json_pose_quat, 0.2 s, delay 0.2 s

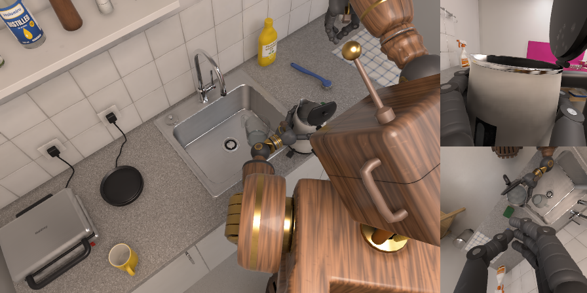R 665 43 1462, 0 0 -100, 0 100 0, 0, tips 0 -8 145, 23 2 146, 0 6 148, -23 2 146. L 637 68 1060, 64 -76 12, -77 -64 0, 120, tips 0 68 146, 23 -65 147, 0 -69 147, -23 -75 145. Camera -159 215 2133, 51 15 -85, 15 -99 -8
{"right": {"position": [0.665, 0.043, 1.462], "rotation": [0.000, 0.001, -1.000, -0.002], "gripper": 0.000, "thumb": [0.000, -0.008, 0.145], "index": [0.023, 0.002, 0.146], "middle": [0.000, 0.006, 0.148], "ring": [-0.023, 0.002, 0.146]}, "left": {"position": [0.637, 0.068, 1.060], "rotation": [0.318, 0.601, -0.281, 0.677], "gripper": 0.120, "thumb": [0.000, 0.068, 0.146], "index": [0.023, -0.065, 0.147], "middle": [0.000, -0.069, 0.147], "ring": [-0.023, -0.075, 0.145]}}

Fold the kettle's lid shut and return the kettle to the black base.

{"right": {"position": [0.664, 0.044, 1.462], "thumb": [0.000, -0.005, 0.144], "middle": [0.000, 0.002, 0.146]}, "left": {"position": [0.637, 0.070, 1.061], "rotation": [0.318, 0.601, -0.282, 0.677], "gripper": 0.105, "thumb": [0.000, 0.035, 0.150], "index": [0.023, -0.042, 0.150], "middle": [0.000, -0.047, 0.152], "ring": [-0.023, -0.064, 0.149]}}
